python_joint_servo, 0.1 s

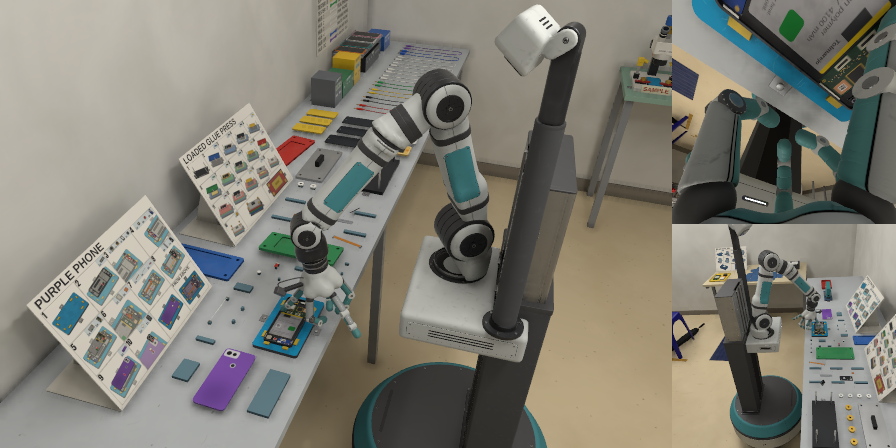R joints -28 9 131 9 51 133, 339 185 36, -23 1 -97, -34 -94 7, 28, tips 0 -22 132, 116 -38 126, 13 18 133, -13 18 133, -112 -36 129. Torso joints 521. Base. Camera 33 1184 1033, 23 -79 -57, -96 -29 1
arm.servo_j([-0.496, 0.164, 2.293, 0.150, 0.888, 2.317])
arm.gripper.move(0.028)
arm.move_thumb(0.000, -0.022, 0.132)
arm.move_index(0.116, -0.038, 0.126)
arm.move_middle(0.013, 0.018, 0.133)
arm.move_ring(-0.013, 0.018, 0.133)
arm.move_little(-0.112, -0.036, 0.129)
torso.move(0.521)
base.move(0.000, 0.000, 0.000)

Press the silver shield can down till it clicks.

arm.servo_j([-0.496, 0.163, 2.293, 0.150, 0.890, 2.317])
arm.move_index(0.115, -0.038, 0.127)
arm.move_middle(0.013, 0.017, 0.133)
arm.move_little(-0.113, -0.036, 0.130)
